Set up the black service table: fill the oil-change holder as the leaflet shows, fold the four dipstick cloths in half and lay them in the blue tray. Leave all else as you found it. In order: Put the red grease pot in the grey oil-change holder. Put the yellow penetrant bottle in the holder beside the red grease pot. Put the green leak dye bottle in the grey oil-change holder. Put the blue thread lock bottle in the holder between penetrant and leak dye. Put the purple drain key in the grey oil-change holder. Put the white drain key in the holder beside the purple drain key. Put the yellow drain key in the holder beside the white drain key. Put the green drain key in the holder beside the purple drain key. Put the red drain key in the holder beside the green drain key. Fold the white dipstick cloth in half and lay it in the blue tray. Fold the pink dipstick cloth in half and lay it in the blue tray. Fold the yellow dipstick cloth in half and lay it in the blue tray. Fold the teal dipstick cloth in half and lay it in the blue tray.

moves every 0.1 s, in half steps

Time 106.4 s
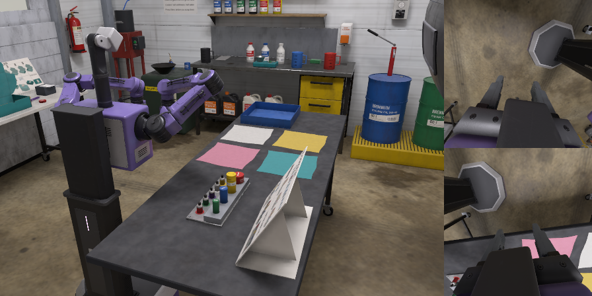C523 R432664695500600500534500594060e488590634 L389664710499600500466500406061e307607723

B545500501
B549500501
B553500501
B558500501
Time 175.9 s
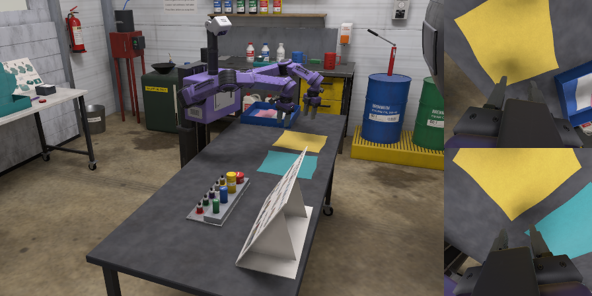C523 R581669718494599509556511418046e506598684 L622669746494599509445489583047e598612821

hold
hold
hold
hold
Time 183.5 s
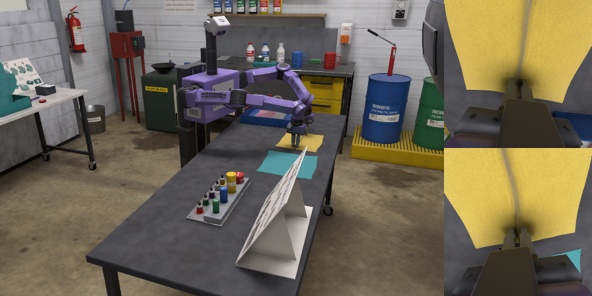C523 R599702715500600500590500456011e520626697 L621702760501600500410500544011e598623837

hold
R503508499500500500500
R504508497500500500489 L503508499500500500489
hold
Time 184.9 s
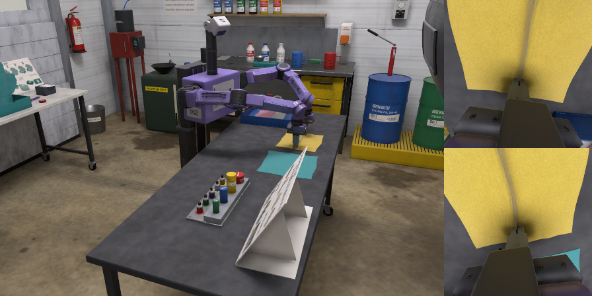C523 R600701715500600500590500456002e520626697 L621701760500600500410500543003e598622837

R500468500 L500466500
R500450500 L497450501
R497440501 L497440501
R497430501502500501500 L497432501
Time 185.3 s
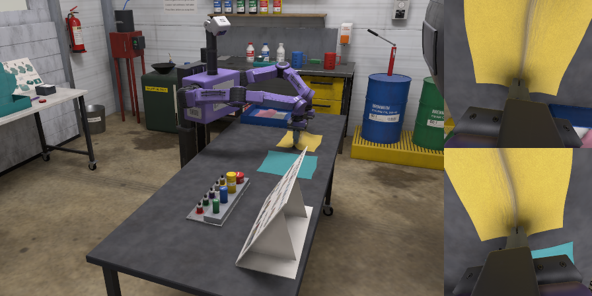C523 R600694715501600500590499456002e520622696 L621694760501600500410501543002e597620838

R497424501 L499424502
R497416501 L497416501e493476510
R496412500 L497412501
R494410499500502500500e492460498 L496410500501502503500
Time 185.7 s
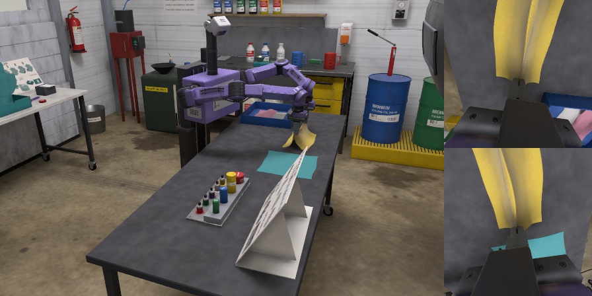C523 R599682715500600501590500456002e518615696 L621682760501600500410501543002e596616840

R492412498499504502500e488464498 L496412495501504503500
R485420494499508502500 L498420487501508503500
R478430491499512502500 L498430478500514500500
R468442483500520500500 L500442466500522500500
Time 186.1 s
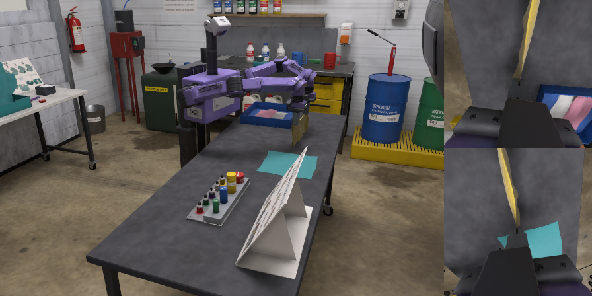C523 R597669715500600500588500453002e516609695 L621669759499600500411499546002e595611839

R459454479500528500500 L499452454500528500500
R450464474500534500500 L500462444500534500500
R446470474502538501500 L500470435501538498500
R444474473502540501500 L498476429498540499500
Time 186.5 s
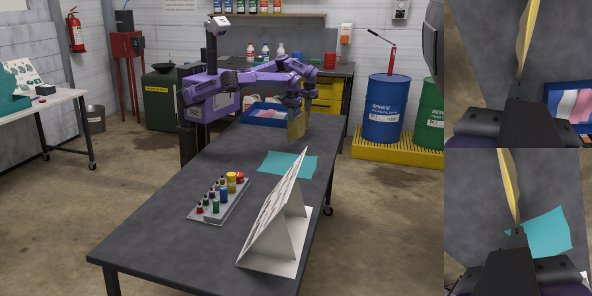C523 R590662711500600500579500439002e509601688 L621662751499600500421499561002e596607831

R445476476501542503500 L498476427498540499500e506498431
R447476477499542502500e453462469 L496476426498540499500e503500429
R448476478499542502500 L494476425500542500500e500502426
R450474479500540500500 L495476423498542499500
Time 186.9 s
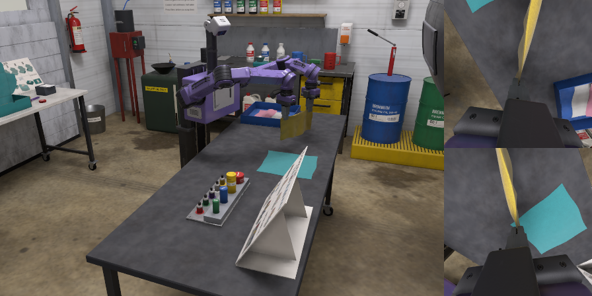C523 R582658707500600500563500422002e502594683 L620658739499600500437500577003e596607819

R450474479500540500500 L491476421500542500500
R451476481500542500500 L490474420498540499500
R455476483499542502500 L487476421499540497500
R458478485501538503500 L487478426498538499500
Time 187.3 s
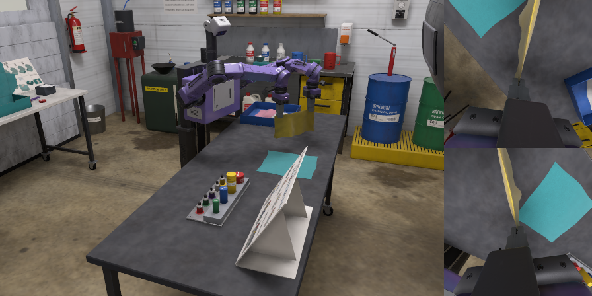C523 R573654704500600500541500409002e494588680 L618653724500600500459500591003e594606806

R466480487501534503500 L488480433498534499500
R474484489502526501500 L491486448500526500500
R483488493500518500500 L493490465500518500500
L496494482
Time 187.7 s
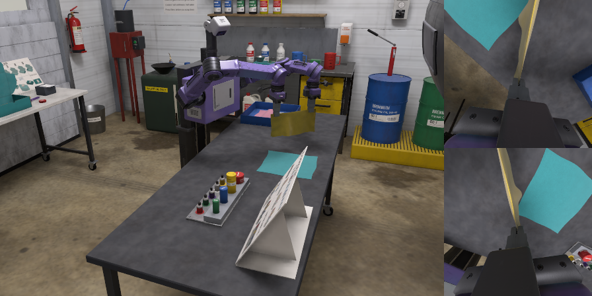C523 R569651702500600501527501404002e489584680 L617651716499600500472500596003e591606796

hold
hold
hold
hold
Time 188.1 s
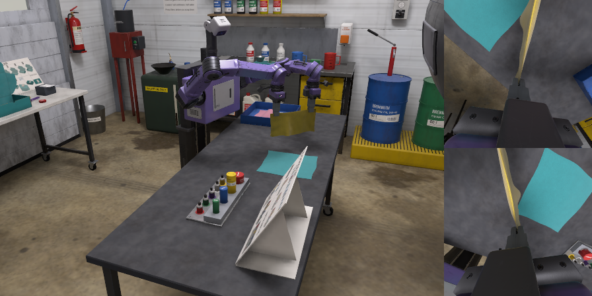C523 R569651702500600500527500404002e488584680 L617651716499600500473500596003e591606795

hold
L500500500
hold
hold
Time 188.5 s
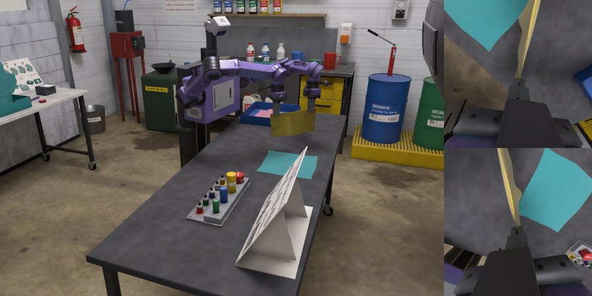C523 R569651702500600500527500404002e488584680 L617651715499600500473500596003e591606795

hold
B500500503
B500500510
B500500522
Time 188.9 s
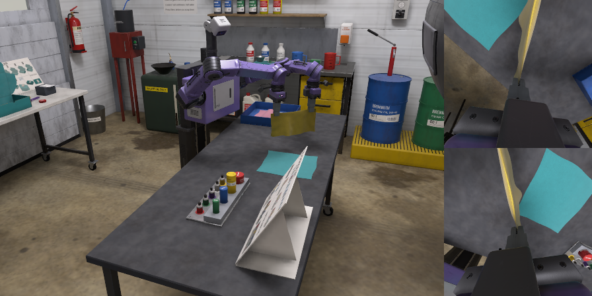C523 R570651703500600500528500404002e489584680 L617651717499600500471500596003e591606796

L503500504 B500500534
B500500545
R503500504 B500500554
B500500563
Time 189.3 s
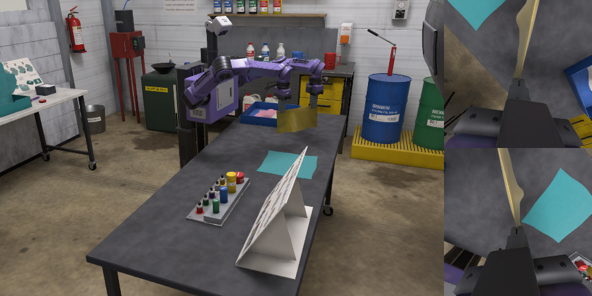C523 R579651717500600500540500408002e501584682 L625651737499600500459500591003e589606809

L501498503 B500500570
B500500576
L500498504 B500500581
R498498504 B500500584
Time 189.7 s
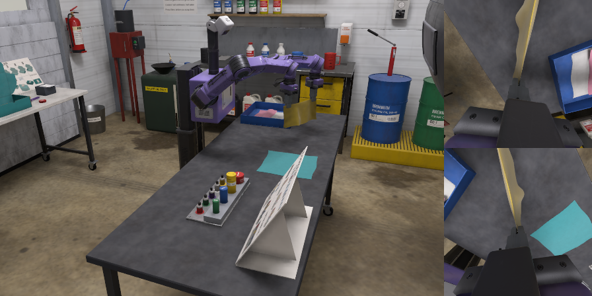C523 R590651737500600500556500417002e521584690 L631651765499600500443500582003e581606832

B500500586
B500500586
B500500584
R500500500 L500500500501500498500 B500500581
